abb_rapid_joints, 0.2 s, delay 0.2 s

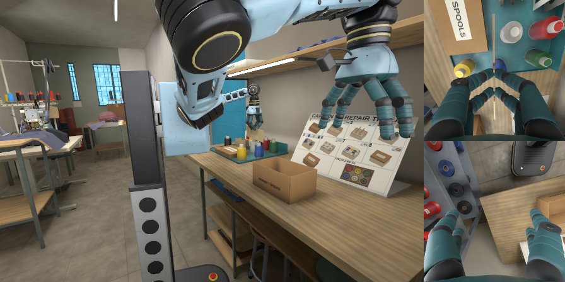R joints 30 114 -12 110 -63 101 104, 335 -440 296, 0 0 -100, 0 100 0, 112, tips 19 -66 131, 19 66 131, -19 66 131, -19 -66 131. L joints 82 66 -70 99 -92 103 38, 473 345 182, 1 1 -100, 99 11 1, 0, tips 19 6 130, 19 -7 131, -19 -7 130, -19 7 130. Torso joints 672. Base. Camera -2 -739 354, 19 96 -20, 98 -20 -5
T_ROB_R: MoveAbsJ [30.4,114.1,-11.7,110.4,-62.9,101.1,104.2], vmax, fine, tool0;
T_ROB_R: g_MoveTo 111.7;
T_ROB_R: Set_thumb [18.6,-65.9,131.2];
T_ROB_R: Set_index [18.6,65.7,131.2];
T_ROB_R: Set_middle [-18.6,65.7,131.2];
T_ROB_R: Set_ring [-18.6,-65.7,131.2];
T_ROB_L: MoveAbsJ [82.3,66.5,-69.6,99.5,-91.8,103.4,38.4], vmax, fine, tool0;
T_ROB_L: g_MoveTo 0.0;
T_ROB_L: Set_thumb [18.6,5.9,130.2];
T_ROB_L: Set_index [18.6,-7.1,130.6];
T_ROB_L: Set_middle [-18.6,-6.6,130.3];
T_ROB_L: Set_ring [-18.6,6.5,130.3];
Set_torso [671.6];
Set_base [0.0,0.0,0.0];

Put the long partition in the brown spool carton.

T_ROB_R: MoveAbsJ [30.5,114.1,-11.8,110.4,-62.9,101.1,104.2], vmax, fine, tool0;
T_ROB_L: MoveAbsJ [82.8,54.5,-70.2,108.8,-89.6,104.1,58.5], vmax, fine, tool0;
T_ROB_L: Set_thumb [18.6,-8.8,122.3];
T_ROB_L: Set_index [18.6,16.3,117.2];
T_ROB_L: Set_middle [-18.6,16.2,116.9];
T_ROB_L: Set_ring [-18.6,-14.7,117.3];
Set_base [-0.1,0.1,0.0];
